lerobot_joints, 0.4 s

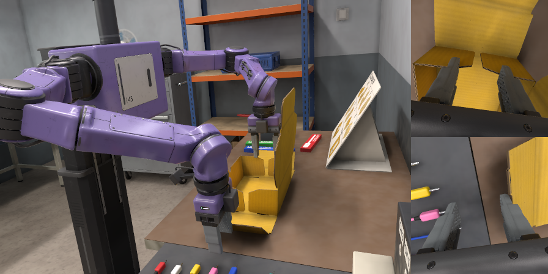R joints 87 65 73 102 -67 -78 58, 479 -298 42, 0 14 -99, 0 99 14, 55. L joints 87 38 80 102 -67 -93 3, 483 119 85, 1 0 -100, 100 0 1, 53. Torso joints 724. Base. Camera 729 -882 443, -39 88 -27, 92 38 -9
{"right_j1.pos": 86.6, "right_j2.pos": 65.4, "right_j3.pos": 72.8, "right_j4.pos": 102.4, "right_j5.pos": -66.9, "right_j6.pos": -77.8, "right_j7.pos": 57.5, "right_grip.pos": 58, "left_j1.pos": 87.1, "left_j2.pos": 38.2, "left_j3.pos": 79.6, "left_j4.pos": 102.0, "left_j5.pos": -67.2, "left_j6.pos": -93.5, "left_j7.pos": 2.8, "left_grip.pos": 57, "t1.pos": 724.1, "forward.pos": 0.0, "left.pos": 0.0, "turn_left.pos": 0.0}

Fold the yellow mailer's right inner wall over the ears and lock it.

{"right_j1.pos": 83.4, "right_j2.pos": 68.9, "right_j3.pos": 77.0, "right_j4.pos": 100.0, "right_j5.pos": -49.7, "right_j6.pos": -69.5, "right_j7.pos": 39.8, "right_grip.pos": 58, "left_j1.pos": 86.0, "left_j2.pos": 37.9, "left_j3.pos": 79.1, "left_j4.pos": 101.3, "left_j5.pos": -68.3, "left_j6.pos": -92.6, "left_j7.pos": 2.3, "left_grip.pos": 59, "t1.pos": 723.2, "forward.pos": 0.0, "left.pos": 0.0, "turn_left.pos": 0.0}
